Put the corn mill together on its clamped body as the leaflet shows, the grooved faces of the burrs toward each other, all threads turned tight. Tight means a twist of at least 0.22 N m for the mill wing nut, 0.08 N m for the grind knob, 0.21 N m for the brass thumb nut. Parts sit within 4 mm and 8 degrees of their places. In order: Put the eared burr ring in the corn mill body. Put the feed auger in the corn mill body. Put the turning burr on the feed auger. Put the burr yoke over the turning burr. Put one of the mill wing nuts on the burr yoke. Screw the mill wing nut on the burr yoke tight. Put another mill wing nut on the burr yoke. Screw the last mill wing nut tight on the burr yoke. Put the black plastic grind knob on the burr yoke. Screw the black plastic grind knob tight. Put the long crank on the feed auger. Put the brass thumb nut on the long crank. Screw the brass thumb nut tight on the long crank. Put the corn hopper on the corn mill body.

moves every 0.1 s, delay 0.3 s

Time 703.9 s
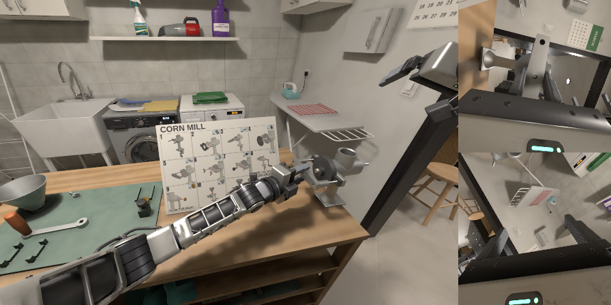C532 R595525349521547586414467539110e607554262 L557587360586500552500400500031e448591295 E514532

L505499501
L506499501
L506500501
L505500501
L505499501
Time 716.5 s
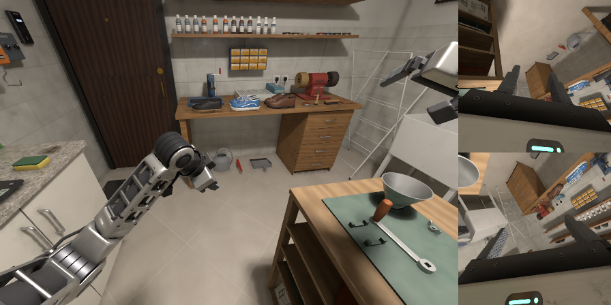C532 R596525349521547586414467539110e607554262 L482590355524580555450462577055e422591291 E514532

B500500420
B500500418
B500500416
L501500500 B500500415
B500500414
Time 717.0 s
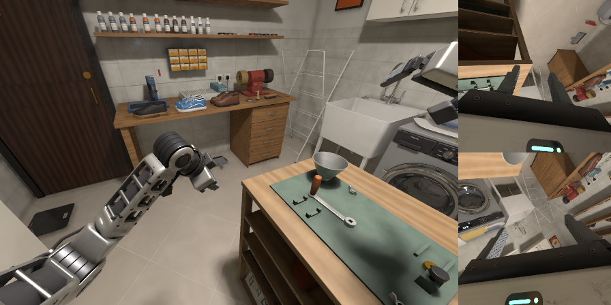C532 R596525349521547586414467539110e607555262 L482590355525580555450462578055e422591291 E514532

B500500412
B500500411
B500500411
B500500412
B500500412
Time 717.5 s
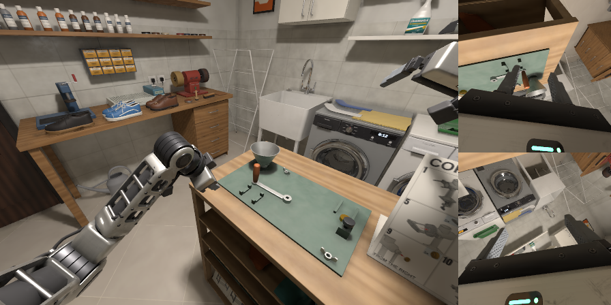C532 R596525349521547586414467539110e607555262 L482590355525580555450462578055e422591291 E514532

B500500412
B500500413
B500500414
B500500415
B500500416
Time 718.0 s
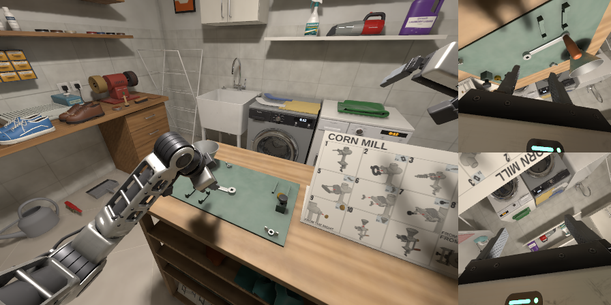C532 R596525349521547586414467539110e607555262 L482590355525580555450462578055e422591291 E514532

B500500419
B500500421
B500500423
B500500426
B500500429
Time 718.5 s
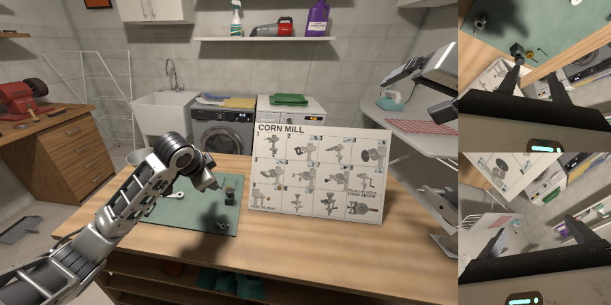C532 R596525349521547586414467539110e607555262 L482590355525580555450462578055e422591291 E514532

B500500432
L499500500 B500500435
B500500439
B500500442
B500500446
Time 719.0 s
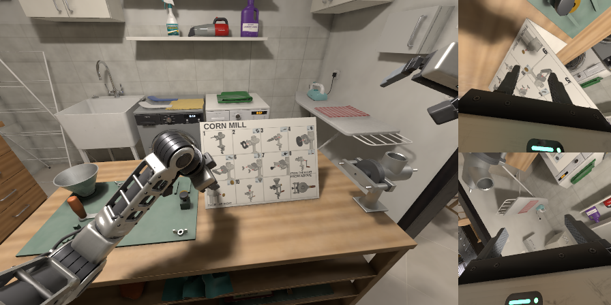C532 R596525349521547586414467539110e607555262 L482590355525580555450462578055e422591291 E514532

R500500501 B500500451
B500500455
L499500499 B500500459
R499499500 B500500464
B500500469
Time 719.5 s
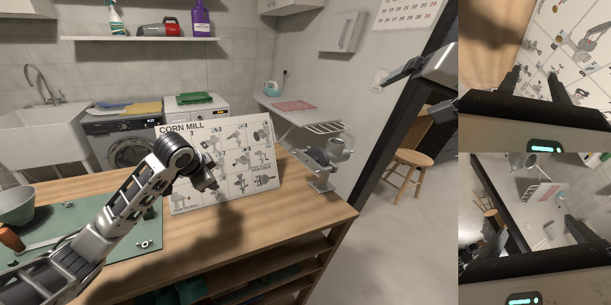C532 R596525349521547586414467539110e607555262 L482590355525580555450462578055e422591291 E514532

B500500474
B500500478
B500500483
R499501501 L499500500500499500500 B500500488
B500500493
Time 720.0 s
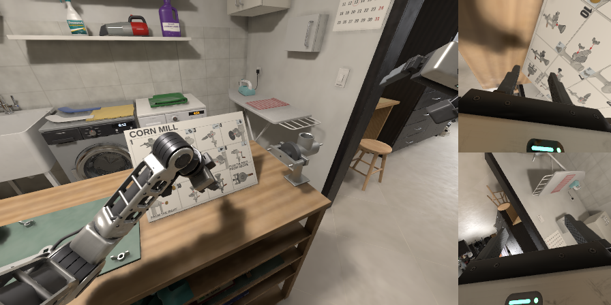C532 R596525349521547586414467539110e607554262 L482590355525580555450462578055e422591291 E514532

hold
hold
hold
L490500497499499501500
L478499493498499502500
L463498487498497504500
